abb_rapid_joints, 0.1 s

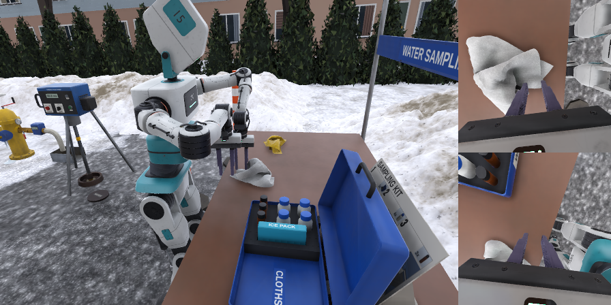R joints 88 47 -90 135 -92 90 -5, 308 -154 128, 0 0 -100, -100 -5 0, 36. L joints 99 21 -120 116 87 -63 6, 344 72 34, -1 0 -100, -100 -4 1, 36. Torso joints 390. Base. Camera 479 -1127 667, -15 90 -42, 99 14 -5
T_ROB_R: MoveAbsJ [87.9,46.9,-89.7,134.9,-92.0,89.8,-5.0], vmax, fine, tool0;
T_ROB_R: g_MoveTo 36.2;
T_ROB_L: MoveAbsJ [99.2,21.3,-119.8,116.2,86.5,-62.7,5.6], vmax, fine, tool0;
T_ROB_L: g_MoveTo 35.7;
Set_torso [390.2];
Set_base [0.0,0.0,0.0];

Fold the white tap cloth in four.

T_ROB_R: MoveAbsJ [88.0,46.9,-89.7,134.8,-92.0,89.9,-5.1], vmax, fine, tool0;
T_ROB_L: MoveAbsJ [98.8,21.4,-120.1,116.4,85.5,-62.2,6.0], vmax, fine, tool0;
